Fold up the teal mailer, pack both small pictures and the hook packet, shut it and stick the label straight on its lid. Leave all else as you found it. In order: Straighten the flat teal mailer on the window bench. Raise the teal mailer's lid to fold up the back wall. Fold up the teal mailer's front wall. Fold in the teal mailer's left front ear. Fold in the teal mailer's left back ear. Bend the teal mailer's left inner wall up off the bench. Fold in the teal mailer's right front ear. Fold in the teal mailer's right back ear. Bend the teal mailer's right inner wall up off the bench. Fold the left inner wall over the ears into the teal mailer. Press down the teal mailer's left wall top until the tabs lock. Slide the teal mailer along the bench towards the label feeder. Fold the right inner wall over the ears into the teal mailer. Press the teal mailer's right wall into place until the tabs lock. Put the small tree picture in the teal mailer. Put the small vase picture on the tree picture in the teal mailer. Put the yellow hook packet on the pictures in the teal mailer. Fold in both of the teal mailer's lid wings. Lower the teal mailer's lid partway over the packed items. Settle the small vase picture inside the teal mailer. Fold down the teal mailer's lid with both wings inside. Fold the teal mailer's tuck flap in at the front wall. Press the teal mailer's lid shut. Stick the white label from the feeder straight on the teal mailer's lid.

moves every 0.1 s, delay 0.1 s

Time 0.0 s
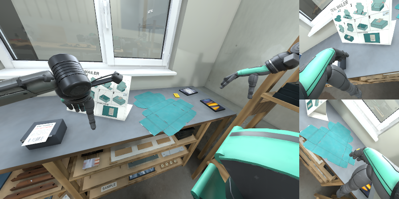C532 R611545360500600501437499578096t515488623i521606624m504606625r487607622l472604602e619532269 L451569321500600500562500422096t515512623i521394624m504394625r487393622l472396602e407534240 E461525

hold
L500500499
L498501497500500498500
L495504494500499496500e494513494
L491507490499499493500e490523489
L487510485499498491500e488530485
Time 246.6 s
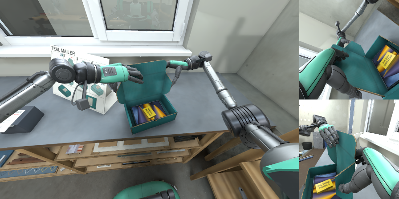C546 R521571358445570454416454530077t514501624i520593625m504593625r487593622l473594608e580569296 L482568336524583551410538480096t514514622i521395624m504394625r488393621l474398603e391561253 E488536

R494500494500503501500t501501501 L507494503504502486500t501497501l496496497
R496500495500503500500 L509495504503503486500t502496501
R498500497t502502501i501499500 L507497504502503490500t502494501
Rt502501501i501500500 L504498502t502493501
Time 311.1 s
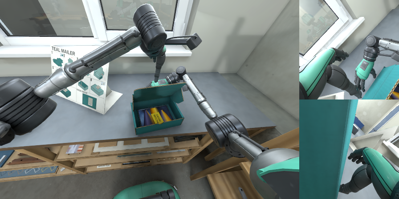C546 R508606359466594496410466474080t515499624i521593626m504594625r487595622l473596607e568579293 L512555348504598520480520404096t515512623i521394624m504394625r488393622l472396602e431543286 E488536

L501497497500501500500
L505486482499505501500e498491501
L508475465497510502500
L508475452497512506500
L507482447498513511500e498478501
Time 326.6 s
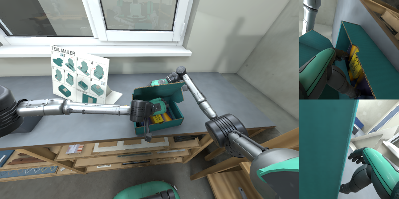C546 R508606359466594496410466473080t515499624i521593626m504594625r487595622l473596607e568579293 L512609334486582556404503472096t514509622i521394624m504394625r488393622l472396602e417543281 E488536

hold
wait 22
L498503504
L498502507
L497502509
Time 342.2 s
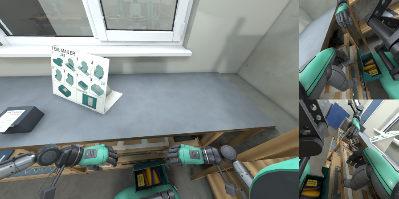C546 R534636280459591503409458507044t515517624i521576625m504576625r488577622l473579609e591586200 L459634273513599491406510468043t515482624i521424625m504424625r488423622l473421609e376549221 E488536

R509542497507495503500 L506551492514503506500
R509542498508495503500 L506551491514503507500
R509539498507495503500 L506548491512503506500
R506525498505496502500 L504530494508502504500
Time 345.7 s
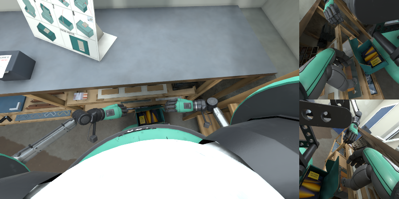C571 R538651286452587510412453493044t515517624i521576625m504576625r488577622l473579609e588584212 L462654277503599515403506475043t515482624i521424625m504424625r488423622l473421609e390571207 E488562

Le529520474
L501500499e534520474
L500500499500501500500e539520475
Le535516481
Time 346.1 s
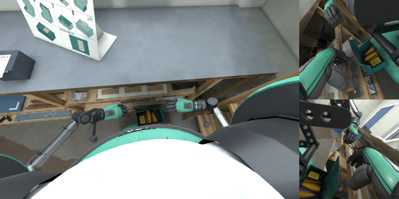C571 R538650286452587510412453493044t515517624i521576625m504576625r488577622l473579609e588584212 L462654277503599515403506475043t515482624i521424625m504424625r488423622l473421609e402579196 E488562

L500500499
hold
hold
hold
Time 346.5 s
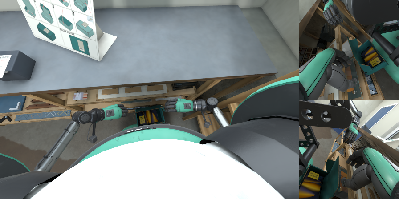C571 R538651286452587510412453493044t515517624i521576625m504576625r488577622l473579609e588584212 L462654276503599515403506476043t515482624i521424625m504424625r488423622l473421609e411583191 E488562

R500501500 L500501500
R500507499e501505501 L500506500e489502506
R500515499e502512501 L500515499499500500500e479505511
R501523499499500500500e502519502 L500523499e475510514
R501527500e500522503 L500528500e478513515
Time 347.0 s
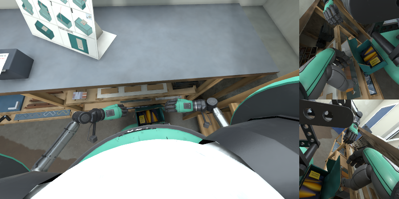C572 R538651285452587510412453493044t515517624i521576625m504576625r488577622l473579609e588583212 L462654275503599514403506476043t515482624i521424625m504424625r488423622l473421609e407581193 E488562

R500528500e499522503 L500528500e481514515
R500524500e500520502 L500523500e484514512
R500521500e500519501 L500521501e485514512
R500519500e500518501 L500520501e485514512
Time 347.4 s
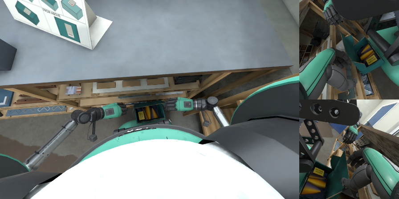C575 R540651279452587510412453494044t515517624i521576625m504576625r488577622l473579609e589580207 L463654270503599514403506476043t515482624i521424625m504424625r488423622l473421609e400575193 E488562

R499519501e500519501 L500519501e484513513
R500515502e501518500 L500515501e482511514
R500508502501500500500e501512498 L499508502501500500500e482505514
R500501501 L499501502e488499510
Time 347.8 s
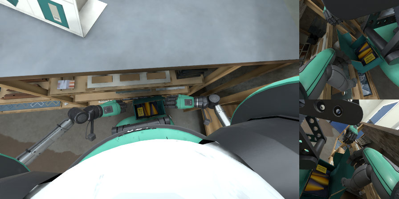C578 R541647274452587510412453494044t515517624i521576625m504576625r488577622l473579609e590576202 L465650265503599514403506476043t515482624i521424625m504424625r488423622l473421609e395569194 E488562

Le495497504
hold
hold
R502502500t500501500i500499500r500499500 L499502500i500501500m500501500
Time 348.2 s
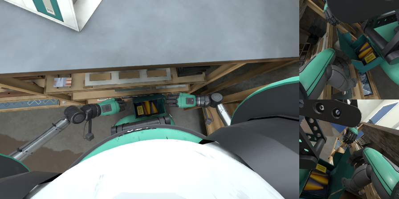C578 R541644273452587511412453493044t515517624i521576625m504576625r488577622l473579609e591574200 L465647264503599515403506476043t515482624i521424625m504424625r488423622l473421609e391565195 E488562

R513507500i500498500m500499500r500495500l500495500 L494509497503502498500t500499500r500504500l500504500
R524513499501500499500t501508499i500496499 L487518493506504496500t500492499i500504499m500502499
R524521497504500496500t500502500i500498500m500498500r500498500l500499500 L482524491508505496500t500498500i500502500m500502500r500502500l500501500
R518527494507500493500t500504500i500498500m500499500r500499500l500498500 L481524492508505496500t500496500i500503500r500501500l500501500
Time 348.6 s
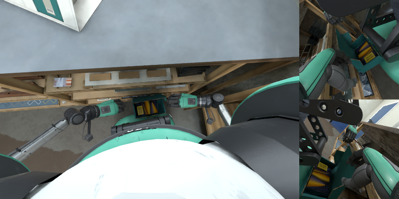C578 R546646273453587511412453493040t515520624i521574625m504575625r488573622l473576609e591575201 L463651263506598518403510479040t515480624i521425625m504425625r488426622l473424609e390563196 E488562

R511532491509501491500t501512497i500493499m500496499 L481524492508505496500t501487498i500508499m500505500
R506534490510501490500t499500500i500499500m500500501 L481524492508505496500t500499500i500501500m500501500
R504534489511501489500t500508499i500496500m500497500 L482524492508506496500t500504501
R503534490511501489500t499494502i500503501m500499501 L483524492508506495500
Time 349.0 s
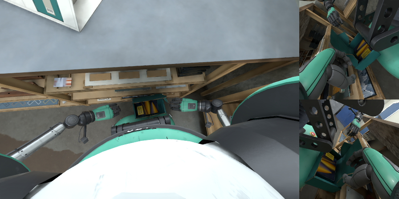C578 R552659271462590522407464489027t516528623i521569625m504573625r488572622l473574609e589575199 L455660260513595529402518487025t516471623i521432625m504429625r488427622l473425609e390562195 E488562

R501535491510500490500t500496501 L486525493508505496500
R497534493509500492500 L490527494507504496500
R491533496506500495500e494508507 L498527497505503498500
R487532498e498511513 L506527500503502499500
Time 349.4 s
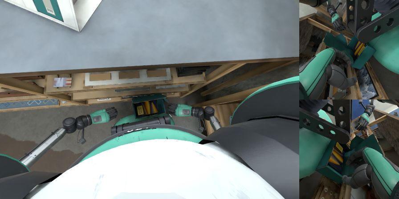C578 R553673268475590535403478486033t515523624i521571626m504572626r488572622l473574609e582577198 L450671258522590537403525496036t515479624i521428625m504427625r488427622l473425609e399570189 E488562

R484531500e494514517 L513526502
R483529500e492514517 L515525503
R489518501e496509512 L515524504
R496507500 L515525504
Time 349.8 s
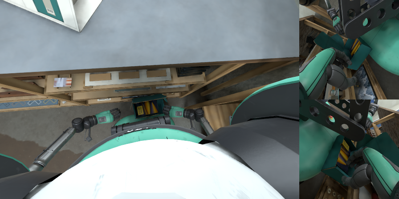C578 R547686268476590538403481485034t515523625i521571626m504572626r488572622l473574609e580583204 L454682259524589540403526499036t515479624i521428625m504427625r488427622l473425609e407579192 E488562

L515525504
L515522504
L510514501
hold
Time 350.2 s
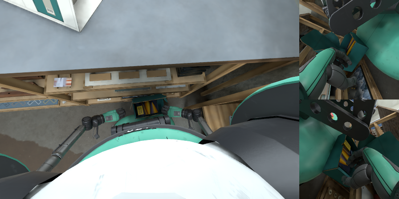C578 R546688268477590538403481485034t515523625i521571626m504572626r488572622l473574609e580583205 L460691260524589540403526499036t515479624i521428625m504427625r488427622l473425609e415586197 E488562

hold
hold
R499506501 L500500500
R498513503
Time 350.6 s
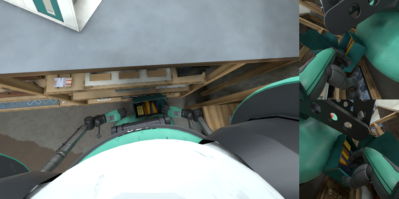C578 R546688268476590537403481485034t515523625i521571626m504572626r488572622l473574609e580583205 L461693260523589540403526499036t515479624i521428625m504427625r488427622l473425609e416587198 E488562

R497516504
R497515505
R497515504e499507515
R498516504e503507517
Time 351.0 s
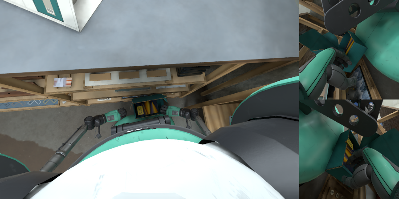C578 R545694270476590538403480486034t515523625i521571626m504572626r488572622l473574609e578587210 L461693260523589540403526499036t515479624i521428625m504427625r488427622l473425609e416587198 E488562

R499516504500500499500e500507517
R498514504t500503500i500496500m500496500r500497500l499497500
R498509503t500506500i500494500m500494500r500494500l499495500
Ri500494500m500494500l500495500
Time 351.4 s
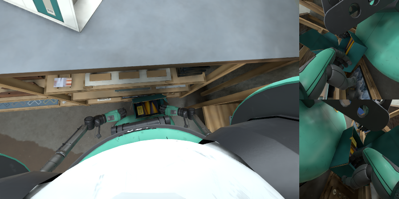C578 R544701272477590538403481486031t515524625i521570626m504570626r488570622l472572609e577590216 L461693260523589540403526499036t515479624i521428625m504427625r488427622l473425609e416587198 E488562

R499500500t500503499i500498499m500498499r500496500l500496500
R498499499t501510498i500494499m500497499r500493500l500493500
Rt500504500i500495500m500495500r500495500l500496500
R499500499i500497501r500494500l500495500
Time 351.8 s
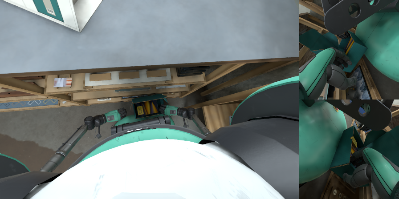C578 R543701272477590538403481486017t516532623i521563625m504565625r488563622l472565609e576590217 L461693260523589540403526499036t515479624i521428625m504427625r488427622l473425609e416587198 E488562

Rt499496501i500496500m500496500r500494500l500495500
Ri500495500m500495500r500494500l500495500
Rt500497500i500494500m500495500r500499499l500495500
Ri500495500m500495500l500495500
